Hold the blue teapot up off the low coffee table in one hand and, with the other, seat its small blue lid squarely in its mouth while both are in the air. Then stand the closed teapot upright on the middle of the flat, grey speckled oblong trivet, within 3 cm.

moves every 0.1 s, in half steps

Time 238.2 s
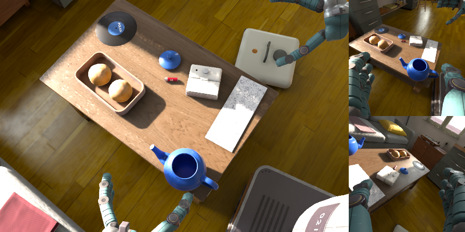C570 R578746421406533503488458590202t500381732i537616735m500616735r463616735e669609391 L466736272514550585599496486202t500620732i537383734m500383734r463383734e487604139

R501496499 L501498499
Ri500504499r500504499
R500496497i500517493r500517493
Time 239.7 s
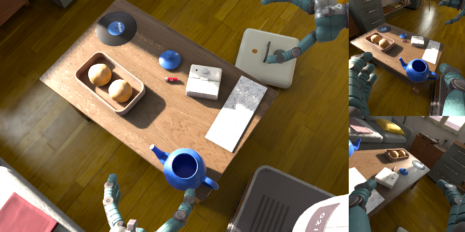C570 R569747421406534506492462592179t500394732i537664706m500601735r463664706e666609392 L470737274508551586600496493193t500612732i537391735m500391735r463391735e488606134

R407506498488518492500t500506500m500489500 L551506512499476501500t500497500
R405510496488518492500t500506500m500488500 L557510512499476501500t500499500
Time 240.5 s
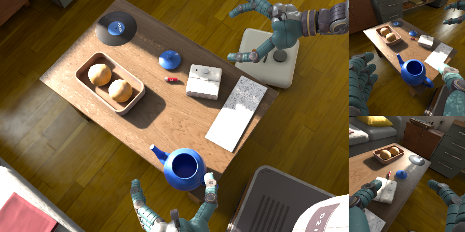C570 R539754422411542518508476597133t500411732i537664706m500573735r463664706e653611396 L487744278483554582598497522187t500609732i537394734m500394734r463394734e515661102

R421528497490516493500t500509500m500488500 L546528512500476500500e582652500
R411534499490518493500t500510500m500488500 L549534515500472500500i500499500m500499500r500499500e581646513
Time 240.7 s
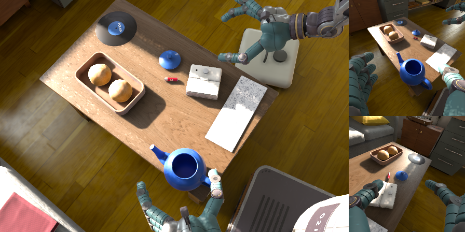C570 R530757422413545521513480597121t500416732i537664706m500566735r463664706e648613397 L491747280476555580595498530188t500610732i537393734m500393734r463393734e523676101

R404540498488520492500t500510500m500488500 L552540515500470500500e577638525
R404544501487520491500t500511500m500488500 L553544516497470500500e568626539
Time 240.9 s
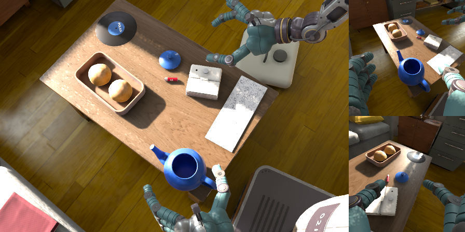C570 R521762422415547524519484597109t500422732i537664706m500559735r463664706e642617398 L495751281467555577591498541189t500610732i537393734m500393734r463393734e532690103

R402548499487520491500t500510500m500488500 L553548516497470500500e557612547
R404552501488520489500t500510500m500488500 L550548517497470500500e544598555
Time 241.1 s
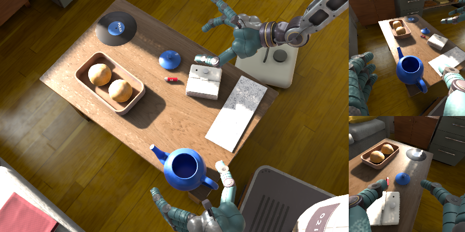C570 R511768422418551527524489596096t500428732i537664706m500552735r463664706e634622399 L500756283458555572586499550189t500610732i537393734m500392734r463392734e539703107

R405556499488520489500t500511500m500488500 L549548515497472497500e535584557
R409554501487520491500t500512500m500488500 L544546514497474497500e528574558
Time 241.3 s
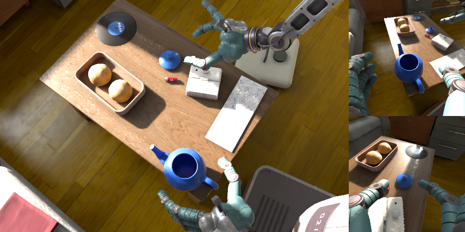C570 R501774422421554529530493595083t500434732i537664706m500545735r463664706e624626399 L504760284451556567581499559189t500610732i537393734m500393734r463392734e544712113

R422548501490518490500t500512500m500488500 L539540511497480497500e510554553
R436540501493516493500t500512500m500495500 L532534510497484500500e492536547
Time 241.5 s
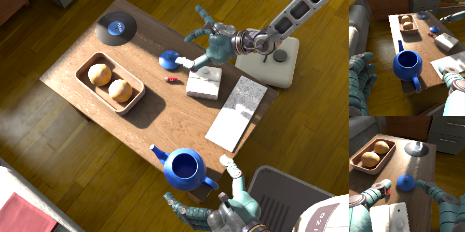C570 R494779423424557531535496593069t500440732i537664706m500537735r463664706e615630398 L507764285446556563576500565189t500610732i537393734m500393734r463393734e547719118

R456526500495512493500t500512500m500495500 L521522506499490499500e479516535
R472516498497508494500t500512500m500496500 L516514504499494499500e476506526
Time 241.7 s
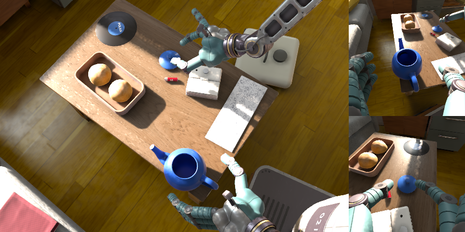C570 R490782423426559533539497592060t500447732i537664706m500536735r463664706e609632397 L509766286443556561573500568189t500610732i537393734m500393734r463393734e546721122

R486504501t500512500 L508506500
Rt500512500 L504502498499500499500
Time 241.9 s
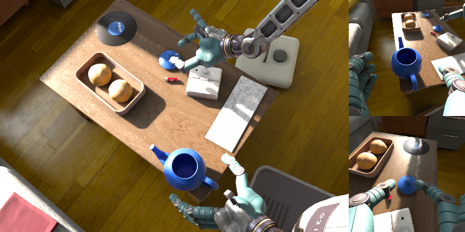C570 R488783423427560533540497592051t500454732i537664706m500533735r463664706e606632396 L509767286443556560573500569189t500610732i537393734m500393734r463393734e545722124

Rt500512500
Rt500502500i500499501m500495499r500499501
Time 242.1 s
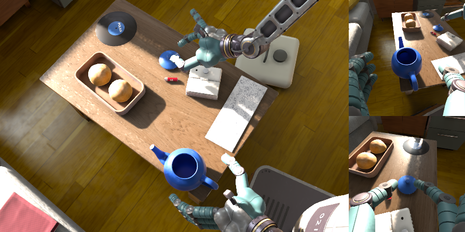C570 R488783423427560533540497592044t500461732i537664706m500533735r463664706e605632396 L509767286443557560573500569189t500610732i537393734m500393734r463393734e544722124

R500496497t500507498i500493506m500485496r500493506
Rt500504500i500501500m500501500r500501500
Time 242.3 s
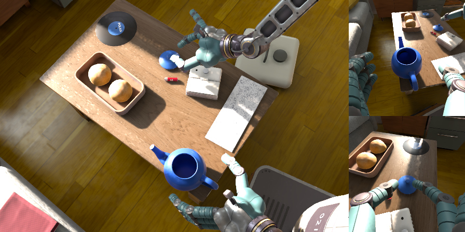C570 R488783423427560533539497592035t500462731i537661709m500525733r463661709e605632396 L509767286444557560573500568189t500610732i537393734m500393734r463393734e544722124

Rt500506499i500498501m500496499r500498501
Rt500502501i500504497m500508502r500504497 L503496497
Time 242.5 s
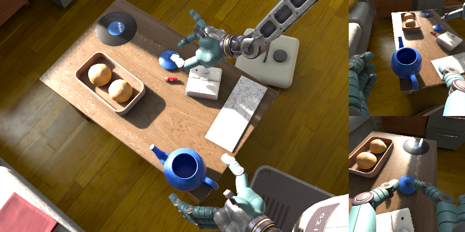C570 R488783423427560533540497592034t500465731i537662708m500527733r463662708e605632396 L509767286444557560573500568189t500610732i537393734m500393734r463393734e544722124

hold
hold
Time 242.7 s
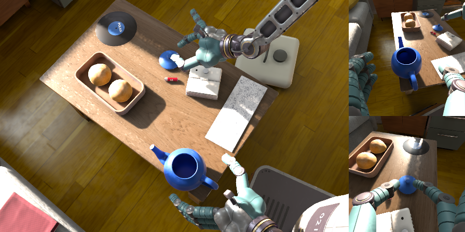C570 R488783423427560533540497592037t500465732i537665706m500531734r463665706e605632396 L510767286444557560573500568189t500610732i537393734m500393734r463393734e544721123

hold
R500500500 L496506502e483496506
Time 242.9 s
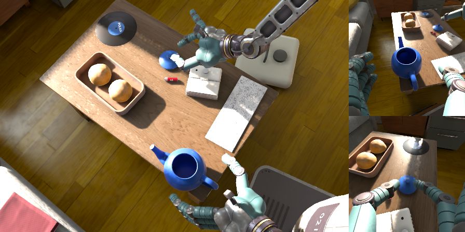C570 R488783423427560533540497592038t500465732i537663708m500532734r463663708e605632396 L510767286444557560573500568189t500610732i537393734m500393734r463393734e544721123

R497506503 L490518507e467490513
R495514506 L481538515e439482525
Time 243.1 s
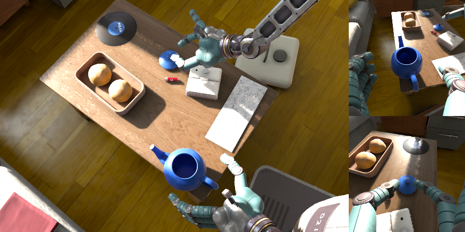C570 R488784423427560533539497592038t500465732i537663708m500532734r463663708e605633396 L508770287444557560573500569189t500610732i537393734m500393734r463393734e541721125

R492520506 L474554522e415474539
R489528509 L466574531e392464558
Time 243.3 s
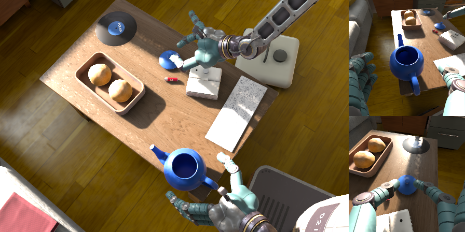C570 R487787424427560533539497592038t500465732i537663708m500532734r463663708e604635396 L505776290443557560573500569189t500610732i537393734m500393734r463393734e534719128

R483534509 L460582537e382458574
R481538512 L459580538e390460581
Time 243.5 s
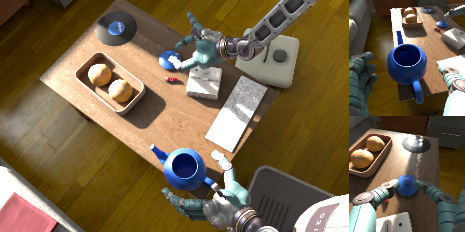C570 R485791425427560533539497592038t500465732i537663708m500532734r463663708e603640395 L501785294443556560573500569189t500610732i537393734m500393734r463393734e523715135

R481536512 L463572534e421474571
R482528511 L471554528e441480560
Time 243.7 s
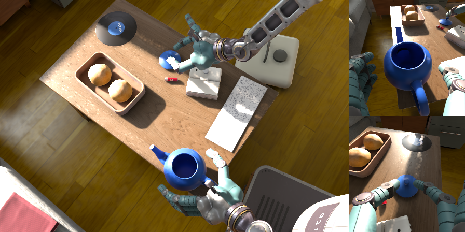C570 R483796427427560533539497592038t500465732i537663708m500532734r463663708e602644395 L497793297443556560572500569189t500610732i537393734m500393734r463393734e515713142

R485520505 L481538521e450480551
R489512503 L485526513e463484537
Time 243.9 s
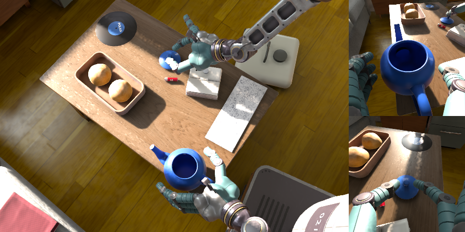C570 R481798427427560533539497592038t500465732i537663708m500532734r463663708e601648394 L495796299443556560573500569189t500610732i537393734m500393734r463393734e510711147

R493508502500502500500 L489520509
hold
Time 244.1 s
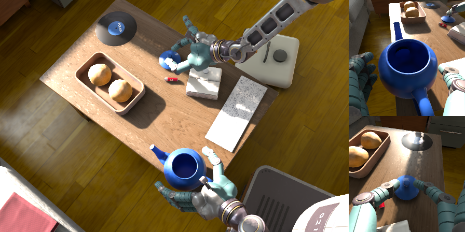C570 R481799428427560533540497592038t500465732i537663708m500532734r463663708e600649393 L494798300443556560573500569189t500610732i537393734m500393734r463393734e509711150

R500496500 L500500500499500499500
L501496499
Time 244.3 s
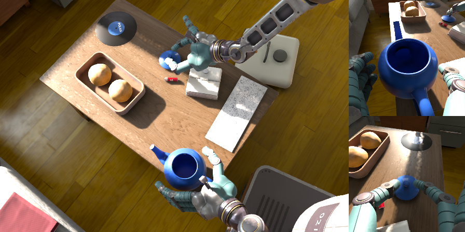C570 R481799428427560533540497592038t500465732i537663708m500532734r463663708e600649393 L494798300443557560573500569189t500610732i537393734m500393734r463393734e508711150

hold
hold
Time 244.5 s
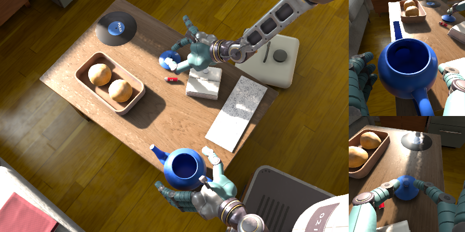C570 R481799428427560534540497592038t500465732i537663708m500532734r463663708e600649393 L494798300443557560573500569189t500610732i537393734m500393734r463393734e508711150

hold
hold
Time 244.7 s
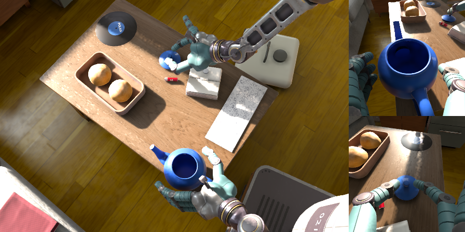C570 R481799428427560534540497592038t500465732i537663708m500532734r463663708e600649393 L494798300443557560573500569189t500610732i537393734m500393734r463393734e508711150

R500492497
hold
